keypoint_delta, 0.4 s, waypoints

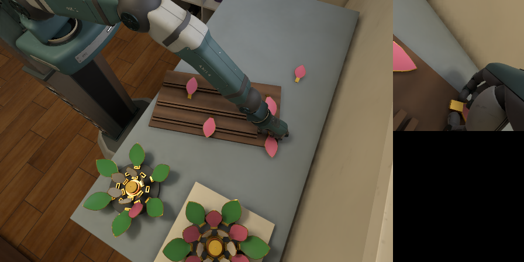R 245 703 269, 2 100 -8, 96 -4 -29, 12, tips 18 28 107, 17 66 108, 6 43 74. Base. Camera 710, -4 92 39, 100 4 0

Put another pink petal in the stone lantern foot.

R500500500507501498493501502t500505500i501495500m500500500
